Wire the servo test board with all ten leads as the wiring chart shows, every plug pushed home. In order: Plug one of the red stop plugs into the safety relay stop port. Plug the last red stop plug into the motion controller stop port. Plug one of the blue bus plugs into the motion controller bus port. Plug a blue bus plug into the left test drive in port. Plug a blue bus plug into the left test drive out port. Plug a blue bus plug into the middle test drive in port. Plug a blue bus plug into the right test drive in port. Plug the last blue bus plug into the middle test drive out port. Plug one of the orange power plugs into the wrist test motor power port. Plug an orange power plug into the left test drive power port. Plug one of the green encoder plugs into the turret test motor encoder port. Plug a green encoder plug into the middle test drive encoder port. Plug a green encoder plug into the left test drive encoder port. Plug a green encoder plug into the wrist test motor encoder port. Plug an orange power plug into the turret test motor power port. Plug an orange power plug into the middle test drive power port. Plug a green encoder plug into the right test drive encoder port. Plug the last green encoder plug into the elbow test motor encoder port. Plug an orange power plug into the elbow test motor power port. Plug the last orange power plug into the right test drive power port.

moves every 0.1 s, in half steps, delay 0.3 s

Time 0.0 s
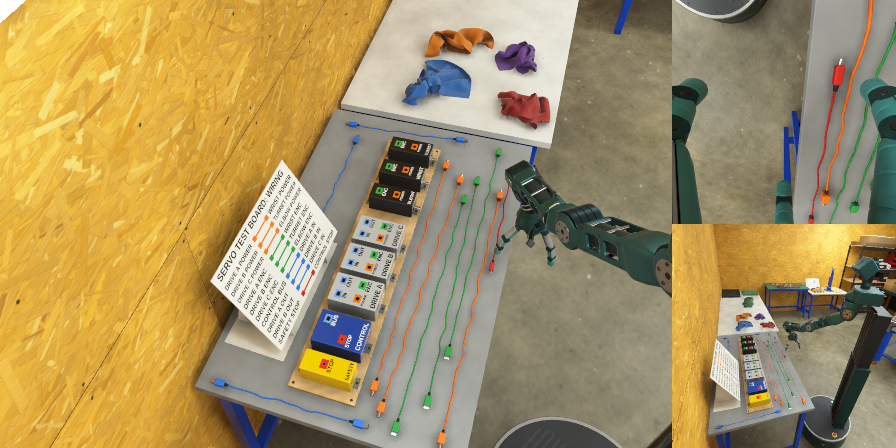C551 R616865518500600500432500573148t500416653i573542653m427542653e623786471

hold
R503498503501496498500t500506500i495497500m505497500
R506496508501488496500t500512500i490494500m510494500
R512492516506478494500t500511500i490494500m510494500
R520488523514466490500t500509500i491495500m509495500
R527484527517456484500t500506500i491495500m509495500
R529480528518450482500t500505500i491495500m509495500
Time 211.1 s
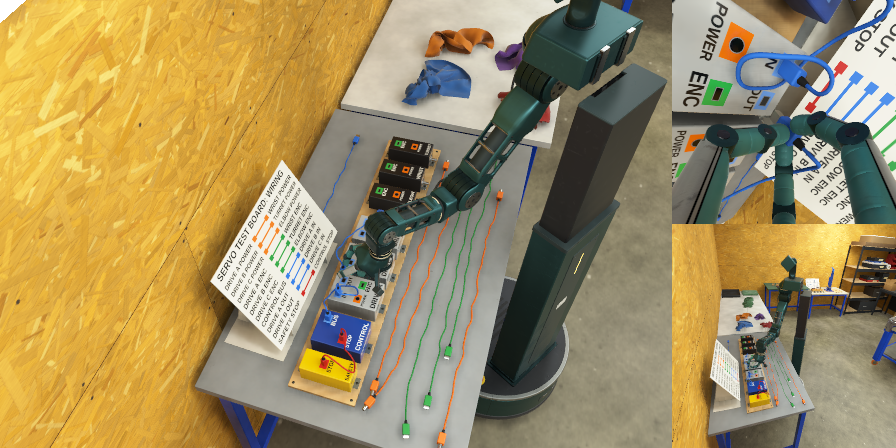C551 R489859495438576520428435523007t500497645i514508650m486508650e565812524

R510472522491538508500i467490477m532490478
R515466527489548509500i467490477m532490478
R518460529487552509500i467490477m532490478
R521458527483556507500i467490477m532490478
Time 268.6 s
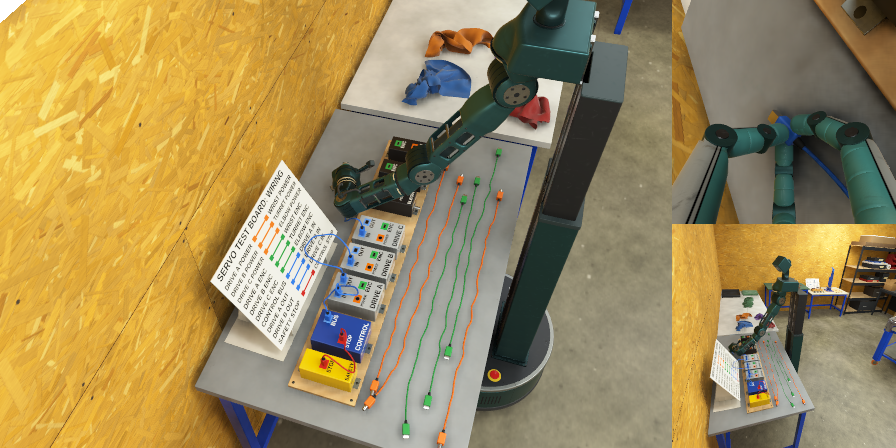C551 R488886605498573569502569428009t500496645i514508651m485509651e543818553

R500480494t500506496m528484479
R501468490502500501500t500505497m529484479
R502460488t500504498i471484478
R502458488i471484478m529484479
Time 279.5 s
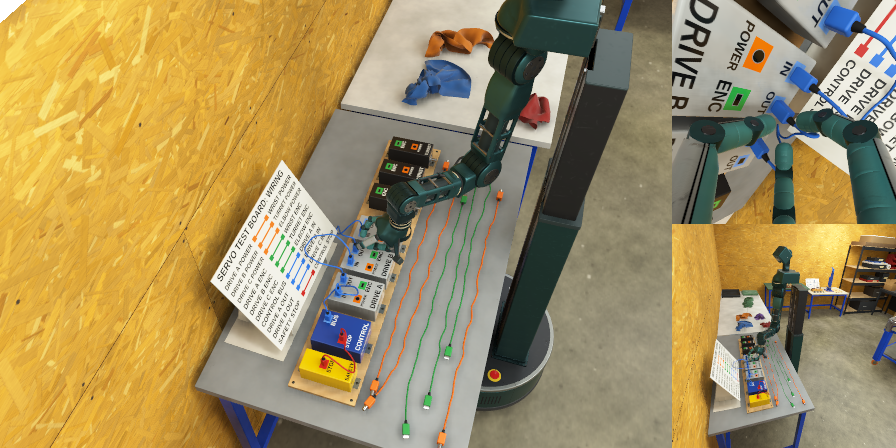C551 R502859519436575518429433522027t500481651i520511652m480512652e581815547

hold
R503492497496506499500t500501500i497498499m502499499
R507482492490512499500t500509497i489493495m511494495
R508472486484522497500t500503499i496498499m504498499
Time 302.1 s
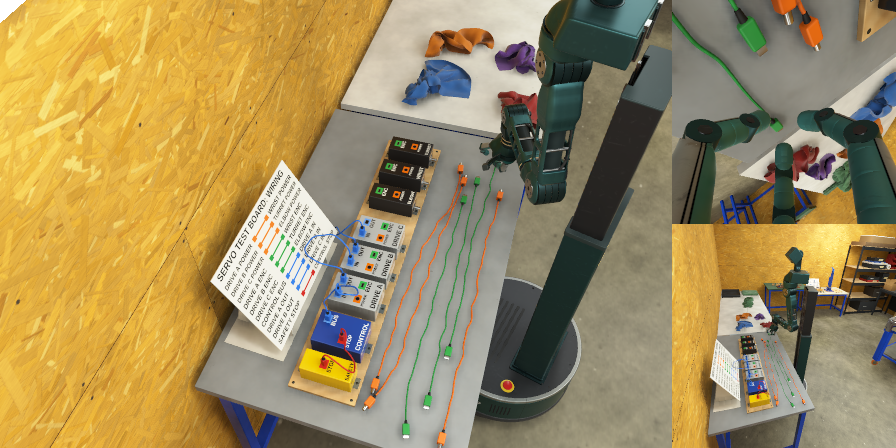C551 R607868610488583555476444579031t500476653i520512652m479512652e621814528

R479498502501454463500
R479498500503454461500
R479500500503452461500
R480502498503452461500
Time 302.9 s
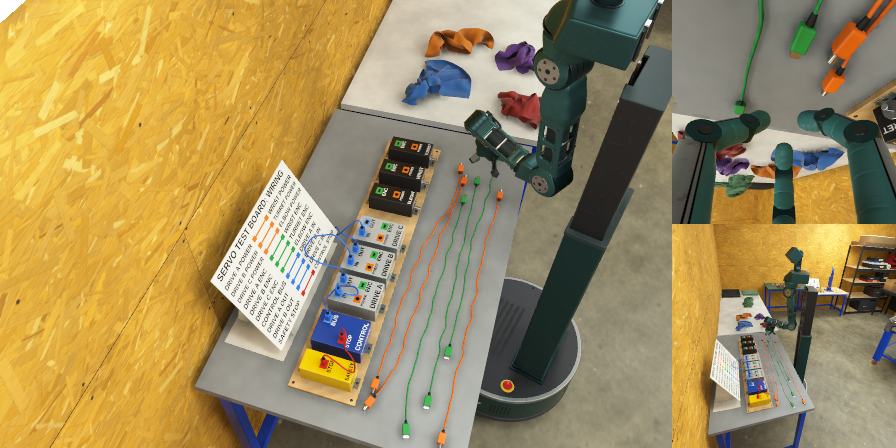C551 R599868611499586552409478534031t500476653i520512652m479512652e627815537

R479504494503454461500
R479504494503454461500
R479506494503454461500
R480508492504454459500
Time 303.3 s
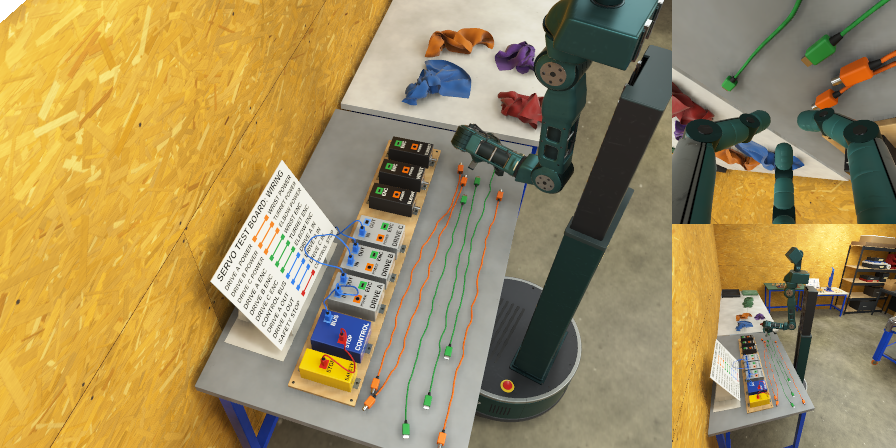C551 R594868610504583555400505501031t500476653i520512652m479512652e628815540

R480510492506454460500
R480512492504456459500
R480514490504456459500
R478516489504456459500
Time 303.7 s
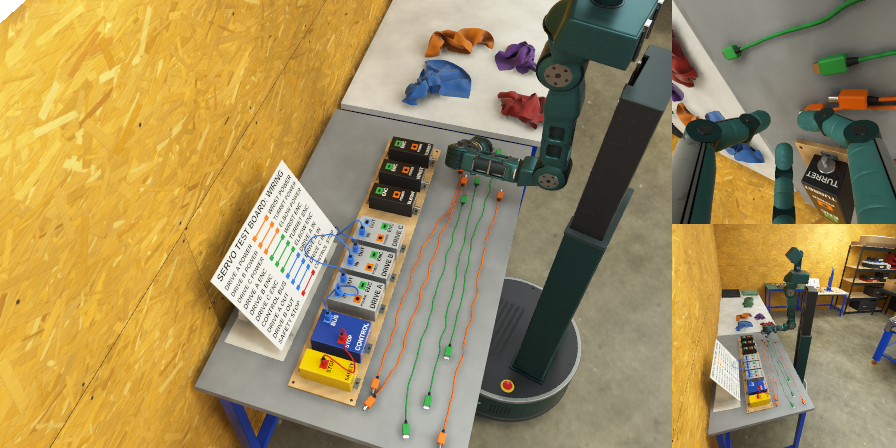C551 R590869609509580560411534468031t500476653i520512652m479512652e629815543

R478522489503456457500
R480524490503458457500
R482526490503460461500
R484526491502464467500
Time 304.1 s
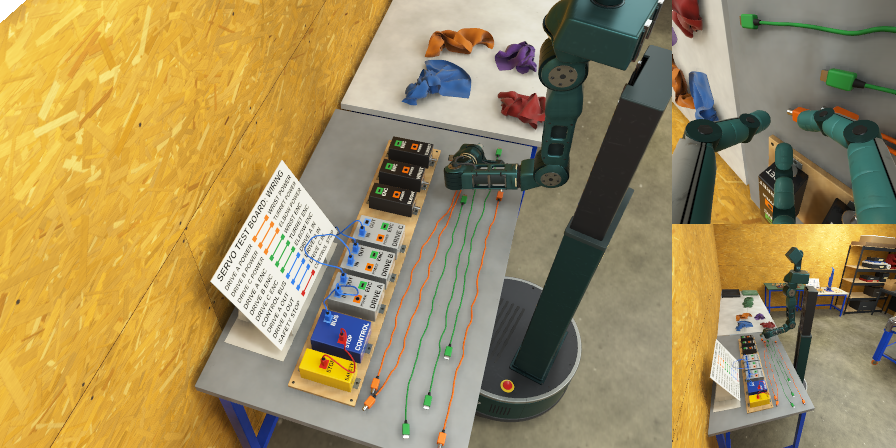C551 R586872607512574566440559445031t500476653i520512652m479512652e628816545

R490522493501474475500
R493514496501484484500
R497506497500492492500
hold
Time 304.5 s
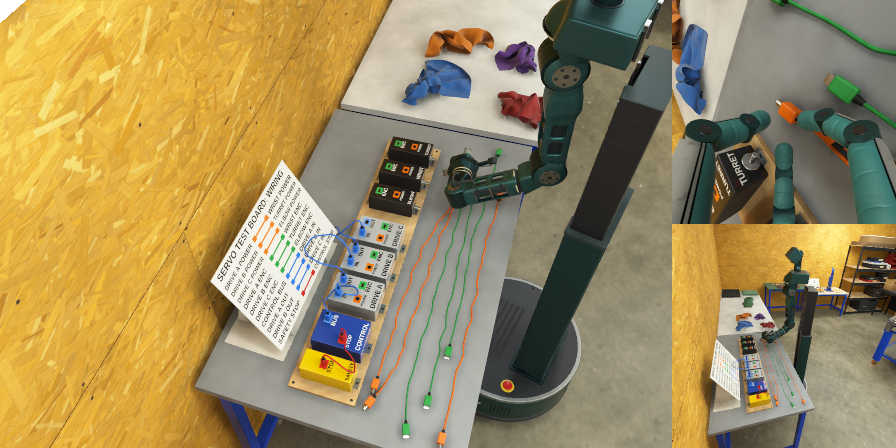C551 R582877605513568572478573435031t500476653i520512652m479512652e627816547

hold
hold
R502504507
R504508514
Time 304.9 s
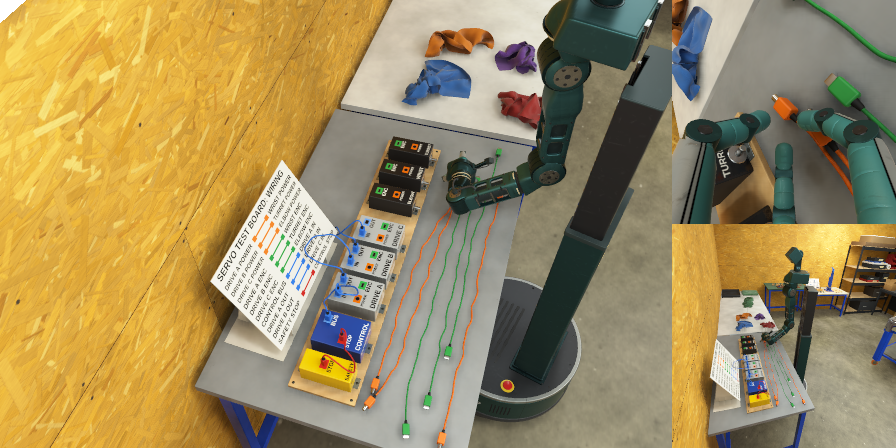C551 R581879604513567573489574434031t500476653i520512652m479512652e626816548

R508514523
R508518530
R508522528499500502500
R506520523
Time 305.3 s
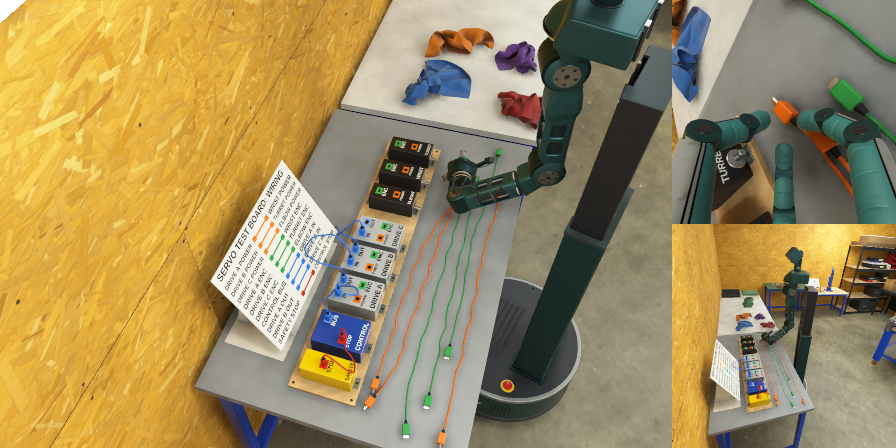C551 R582880606513567573489574434031t500476653i520512652m479512652e626816547

R502516515
R500510508t500503500i498499500m502499500
R501506502t500505500i496498500m504498500
R502506501t500505500
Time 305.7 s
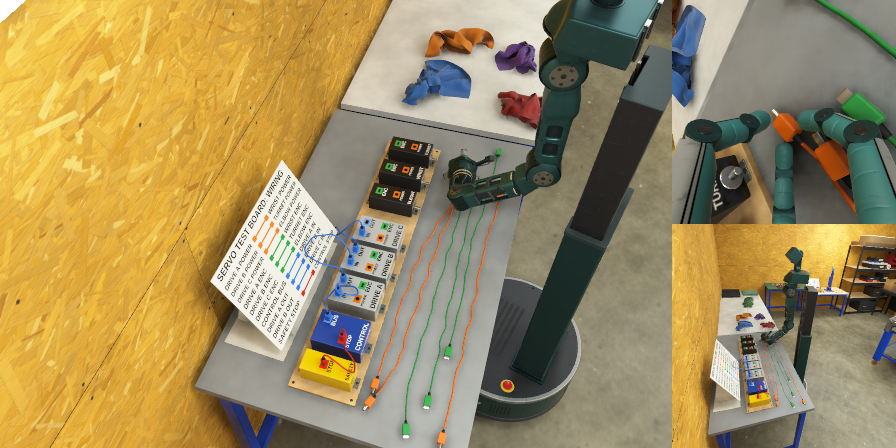C551 R583884611512567573488574434031t500476653i520512652m479512652e624816547

R500506500t500503499i497498499m503498499
R500506500t500512494i487492493m514492493
Rt500519490i478487486m523487486
Rt500517491i478487486m523487486
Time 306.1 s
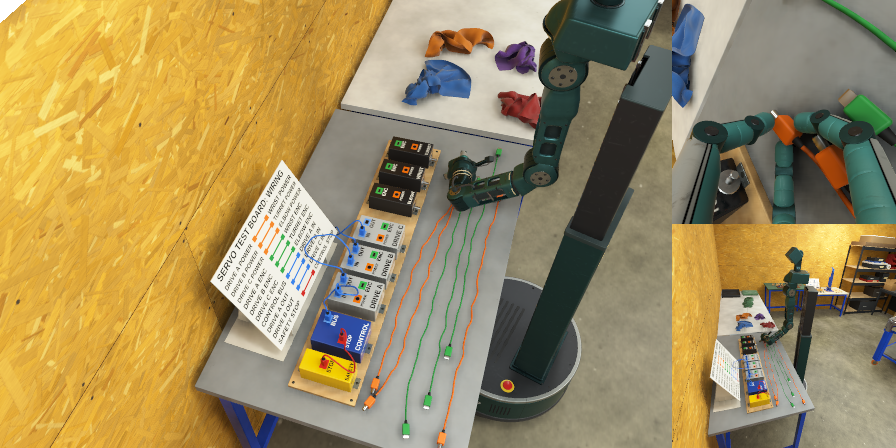C551 R583886612512567573488574434022t500481653i517510652m483510652e622816547

Rt500513493i473485481m527485481
Rt500519488i467481473m533481472
R500502500t500518488
R501496498
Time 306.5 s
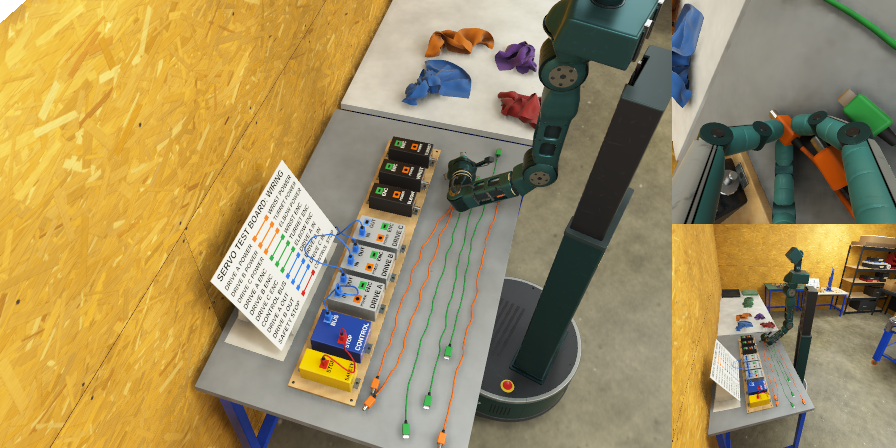C551 R583886612512567573488574434012t500491648i514508650m486508651e622816547

R499488496t500517489m533481472
R499474491t500515491i466482473m534481472
R497464489t500514491i466482472m534482471
R498458487i466482472m534482472
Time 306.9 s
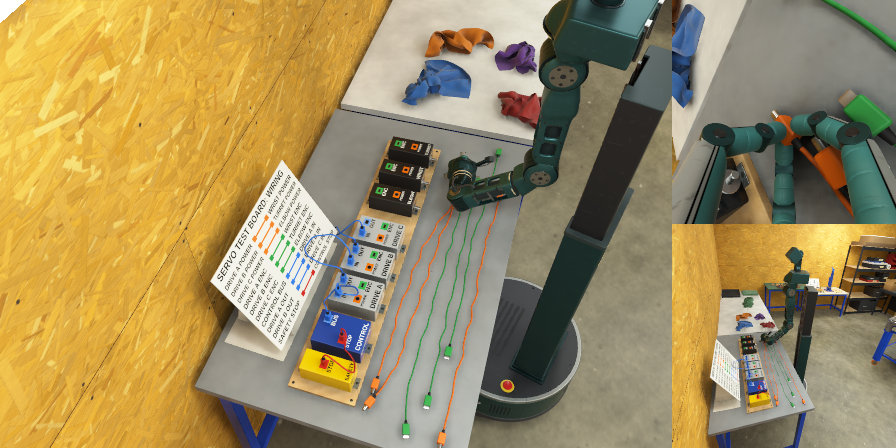C551 R583885612512567573488574434009t500494646i514508650m486508650e622816547

R500460487t500513491i466482471m534482471
R499470491i466482471m535482471
R497480495i465482471m535482471
R499490498t500513492i465483471m535483471
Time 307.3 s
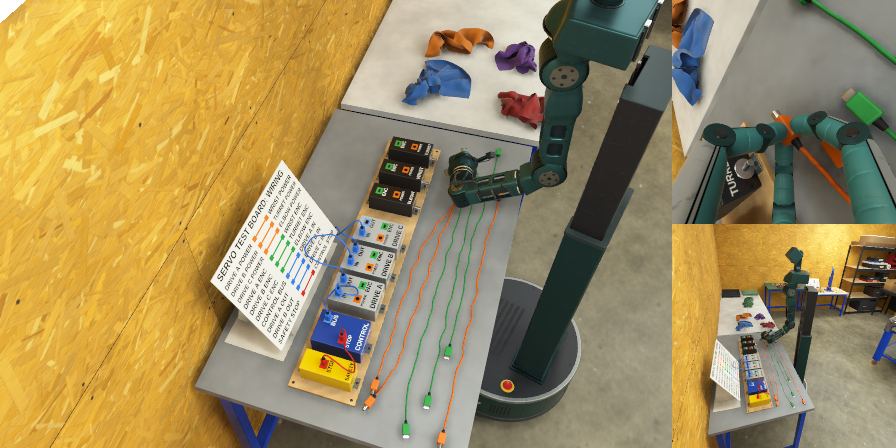C551 R583877609512567573488574434009t500494646i514508650m486508650e627816546

Ri465483471m535483471
Ri465483471m535483471
Ri465483471m535483471
R500496500t500512492i465483471m535483471
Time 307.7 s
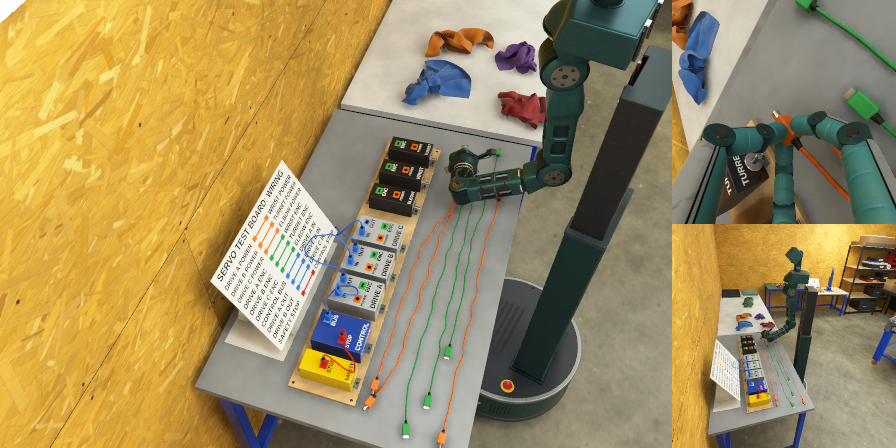C551 R582874608512567573488574434009t500494646i514508650m486508650e630815546

R504486501502504499500i465484471m536484471
R512470502505508497500i464484471m536484471
R520444502509514497500t500512493i464484471m536484471
R529420502514522496500i464484470m536484470
R534404504516528495500i464484470m536484470
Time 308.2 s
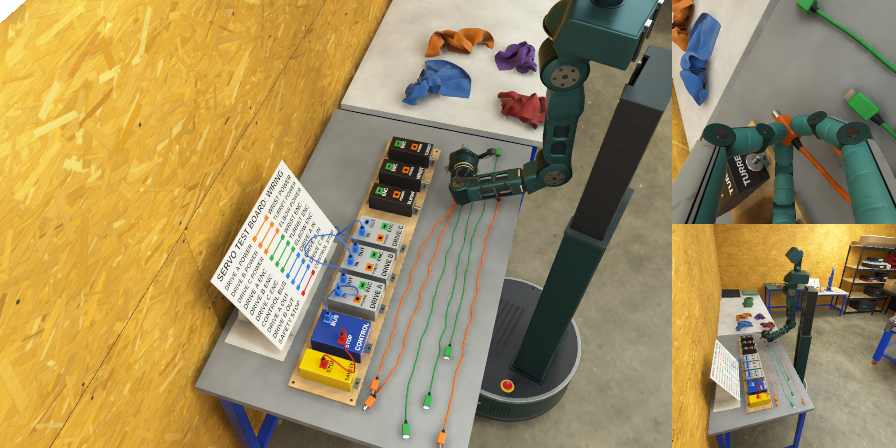C551 R583873609513567573488574434009t500494646i514508650m486508650e630815546

R538396505518530495500t500511493i464484470m536484470
R538392505520530496500i464484470m537484470
R541392504522530496500t500511494i463484470m537484470
R541392504521530498500i463484469m537484469
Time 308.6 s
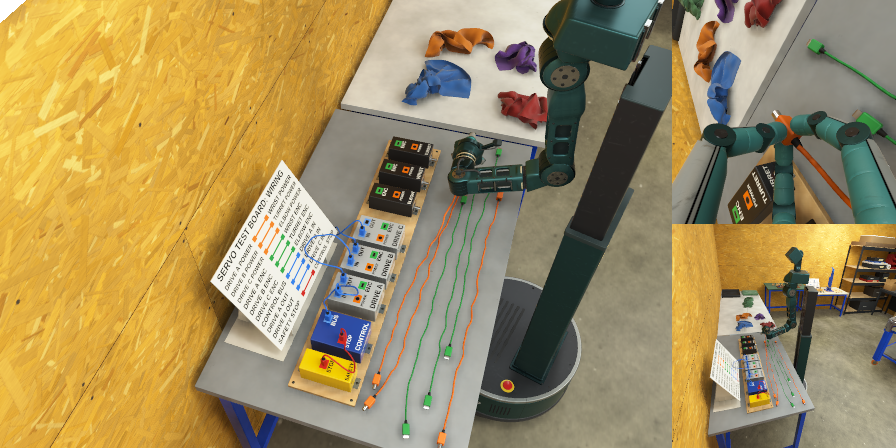C551 R589857609526560576481580443009t500494647i514508650m486508650e632815546

R541390504521528500500t500510494i463484469m537484469
R540390506523526501500i463484469m537484469
R540390506523526501500i463484469m537484469
R536394505523526501500t500510494i463484468m537484468
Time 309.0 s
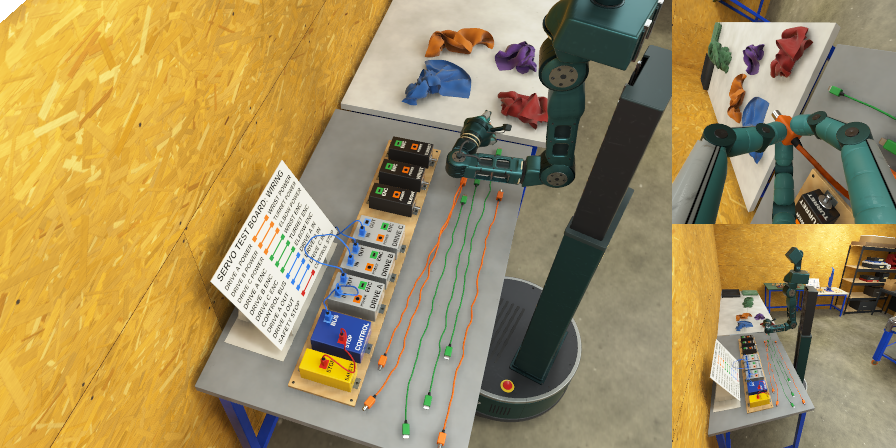C551 R598834610543549576472587460009t500494647i514508650m486508650e632815545

R532400506518522501500i462484468m538484468
R513422504506514500500t500509495i462484468m538484468
R491448501492504500500i462484468m538485468
R465482498473492500500i462484468m538485468
